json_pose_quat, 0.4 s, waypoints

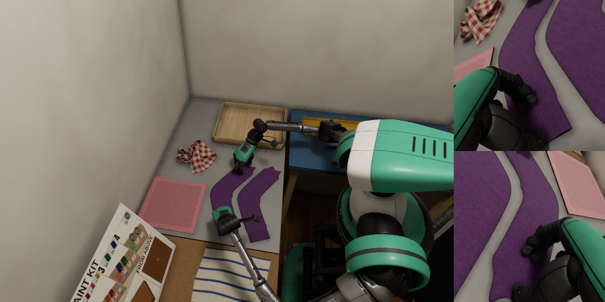R 506 -285 816, 0 0 -100, 56 83 0, 37, tips 15 21 124, 24 73 125, 6 73 125, -10 40 66, -21 39 59. L 529 19 817, 0 -1 -100, -39 92 -1, 38, tips 15 -20 125, 24 -73 125, 6 -73 125, -10 -40 66, -21 -39 60. Base. Camera 415 575 1861, 14 -67 -73, -98 -20 0
{"right": {"position": [0.506, -0.285, 0.816], "rotation": [0.001, 0.293, 0.956, 0.000], "gripper": 0.037, "thumb": [0.015, 0.021, 0.124], "index": [0.024, 0.073, 0.125], "middle": [0.006, 0.073, 0.125], "ring": [-0.010, 0.040, 0.066], "little": [-0.021, 0.039, 0.059]}, "left": {"position": [0.529, 0.019, 0.817], "rotation": [0.003, 0.199, -0.980, 0.003], "gripper": 0.038, "thumb": [0.015, -0.020, 0.125], "index": [0.024, -0.073, 0.125], "middle": [0.006, -0.073, 0.125], "ring": [-0.010, -0.040, 0.066], "little": [-0.021, -0.039, 0.060]}, "base": [0.000, 0.000, 0.000]}

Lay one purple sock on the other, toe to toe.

{"right": {"position": [0.506, -0.285, 0.812], "rotation": [-0.001, 0.293, 0.956, -0.003], "gripper": 0.039, "thumb": [0.015, 0.020, 0.124]}, "left": {"position": [0.530, 0.019, 0.812], "gripper": 0.037, "thumb": [0.015, -0.022, 0.125], "index": [0.024, -0.072, 0.125], "middle": [0.006, -0.072, 0.125]}}
